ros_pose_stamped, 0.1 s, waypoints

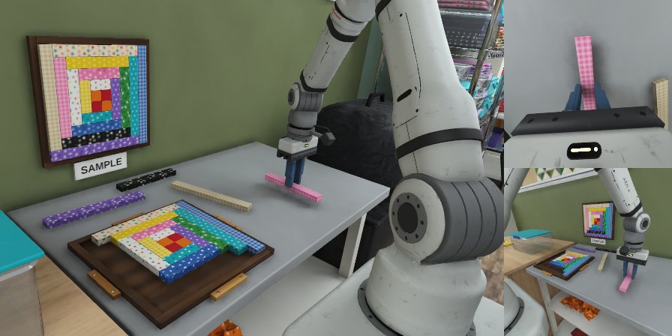R 480 -249 42, 0 0 -100, -1 100 0, 24. Base. Camera -43 513 434, 61 -70 -37, -72 -69 9
pose: {position: {x: 0.4804, y: -0.2489, z: 0.0419}, orientation: {x: 0.005, y: -1.000, z: 0.001, w: 0.000}}
gripper: {position: 0.0240}
base: {forward: 0.0000, left: 0.0000, turn_left: 0.000}

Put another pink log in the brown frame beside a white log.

pose: {position: {x: 0.4784, y: -0.1768, z: 0.0601}, orientation: {x: 0.003, y: -1.000, z: 0.003, w: 0.002}}
gripper: {position: 0.0191}
base: {forward: 0.0001, left: 0.0000, turn_left: 0.000}
